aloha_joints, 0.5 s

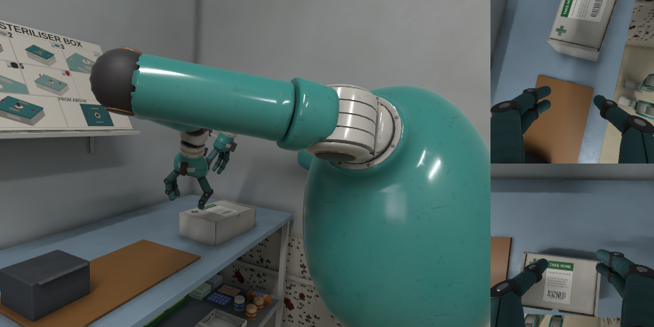R joints 73 46 -42 89 -120 91 -51, 599 -168 205, 40 6 -91, 16 -99 0, 72, tips 0 -45 146, 12 43 147, -12 44 147. L joints 93 63 -82 118 -101 59 -87, 464 98 173, 32 -27 -91, -93 -26 -25, 64, tips 0 41 146, 12 -40 147, -12 -41 147. Torso joints 484. Base. Camera -129 742 398, 54 -83 -14, -84 -55 5
[1.619, 1.104, -1.432, 2.061, -1.770, 1.032, -1.525, 0.51, 0.000, 0.041, 0.146, 0.012, -0.040, 0.147, -0.012, -0.041, 0.147, 1.270, 0.795, -0.740, 1.556, -2.090, 1.590, -0.886, 0.57, 0.000, -0.045, 0.146, 0.012, 0.043, 0.147, -0.012, 0.044, 0.147, 0.484, 0.000, 0.000, 0.000]

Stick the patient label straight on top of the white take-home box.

[1.616, 1.116, -1.427, 2.046, -1.738, 1.030, -1.556, 0.51, 0.000, 0.041, 0.146, 0.012, -0.040, 0.146, -0.012, -0.040, 0.147, 1.270, 0.795, -0.741, 1.557, -2.090, 1.591, -0.884, 0.57, 0.000, -0.045, 0.146, 0.012, 0.044, 0.147, -0.012, 0.044, 0.147, 0.484, 0.000, 0.000, 0.000]
